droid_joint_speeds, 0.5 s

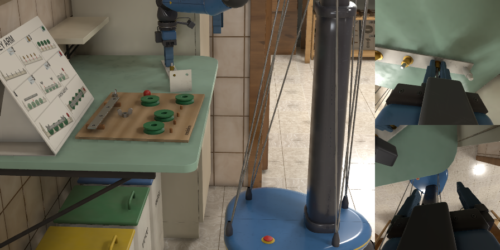R joints -11 -24 134 0 -110 14, 271 -177 131, 0 0 -100, -4 -100 0, 94. L joints -40 21 66 0 -86 54, 447 -87 21, 0 0 -100, 25 -97 0, 15. Torso joints 805. Base. Camera 176 1997 597, 9 -93 -36, -100 -9 -2

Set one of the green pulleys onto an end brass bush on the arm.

[0.00, 0.00, 0.00, 0.00, 0.00, 0.00, 0.00, 0.00, -0.02, 0.10, 0.00, -0.08, 0.00, 0.71, 0.000, 0.000, 0.000, 0.000]
